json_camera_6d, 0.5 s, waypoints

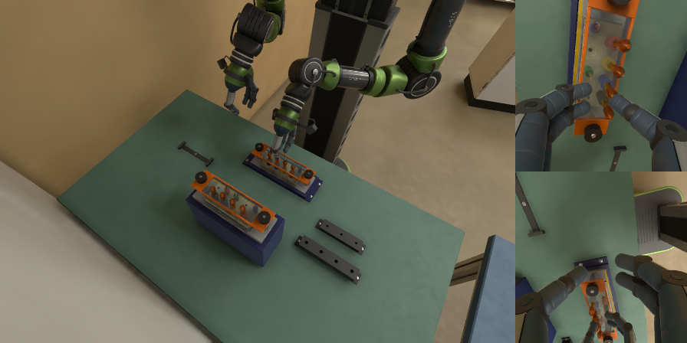R -48 -201 822, 2 52 85, 67 -64 38, 30, tips 0 -24 146, 12 23 146, -12 23 147. L 68 -64 814, -10 67 73, -50 60 -62, 20, tips 0 19 145, 12 -18 146, -12 -18 147. Base. Camera 763, -2 -53 -85
{"right": {"position": [-0.048, -0.201, 0.822], "rotation": [-0.744, -0.561, 0.362, 0.668, -0.640, 0.380], "gripper": 0.030, "thumb": [0.000, -0.024, 0.146], "index": [0.012, 0.023, 0.146], "middle": [-0.012, 0.023, 0.147]}, "left": {"position": [0.068, -0.064, 0.814], "rotation": [0.859, 0.430, -0.278, -0.502, 0.603, -0.620], "gripper": 0.020, "thumb": [0.000, 0.019, 0.145], "index": [0.012, -0.018, 0.146], "middle": [-0.012, -0.018, 0.147]}, "base": [0.000, 0.000, 0.000]}

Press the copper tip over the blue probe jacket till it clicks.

{"right": {"position": [-0.049, -0.200, 0.821], "rotation": [-0.744, -0.562, 0.362, 0.668, -0.641, 0.379], "gripper": 0.030, "thumb": [0.000, -0.024, 0.146], "index": [0.012, 0.024, 0.146], "middle": [-0.012, 0.024, 0.147]}, "left": {"position": [0.054, -0.079, 0.809], "rotation": [0.861, 0.423, -0.281, -0.502, 0.622, -0.602], "gripper": 0.021, "thumb": [0.000, 0.019, 0.146], "index": [0.012, -0.019, 0.146], "middle": [-0.012, -0.018, 0.147]}, "base": [0.000, 0.000, 0.000]}
